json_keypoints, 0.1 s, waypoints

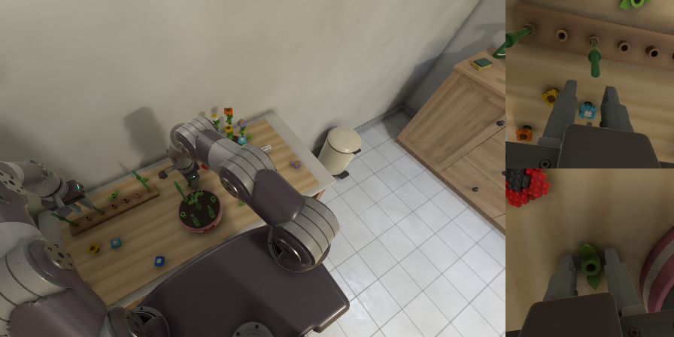R 529 -50 26, 0 0 -100, -99 -15 0, 32. L 551 312 155, 0 0 -100, 0 -100 0, 28. Base. Camera 4 -34 885, 45 -27 -85, -51 -86 0
{"right": {"points": [529.9, -49.5, 146.4, 555.0, -45.7, 26.3, 503.9, -53.4, 26.5]}, "left": {"points": [550.5, 312.5, 275.2, 550.6, 288.5, 155.3, 550.7, 336.2, 155.2]}, "base": [0.0, 0.0, 0.000]}

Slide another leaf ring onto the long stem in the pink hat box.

{"right": {"points": [529.6, -49.3, 143.9, 554.8, -45.4, 23.8, 503.7, -53.2, 23.9]}, "left": {"points": [550.0, 313.4, 274.5, 549.9, 289.5, 154.5, 549.9, 337.3, 154.5]}, "base": [-0.1, -0.6, 0.000]}
